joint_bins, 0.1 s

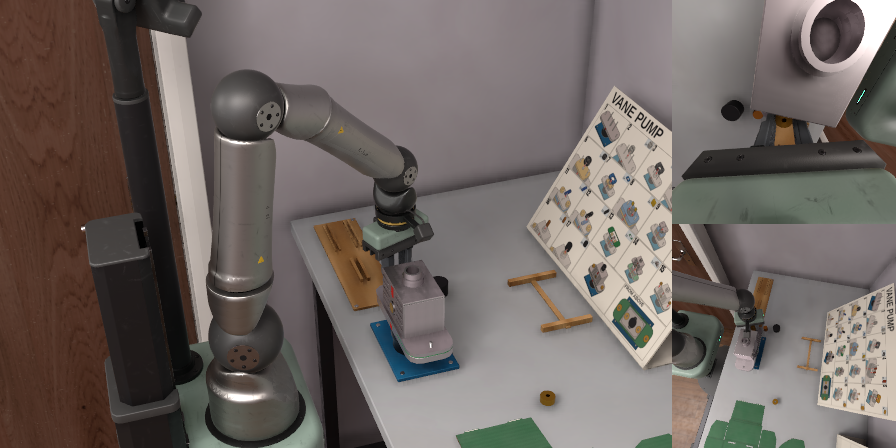R joints 16 1 43 133 -1 46 -81, 335 151 947, 0 0 -100, -94 -33 0, 22. Torso joints 461. Base. Camera -107 -1229 1993, 20 82 -54, 96 -27 -5

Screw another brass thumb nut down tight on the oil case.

126 128 126 128 127 128 172 0 128 128 128 128
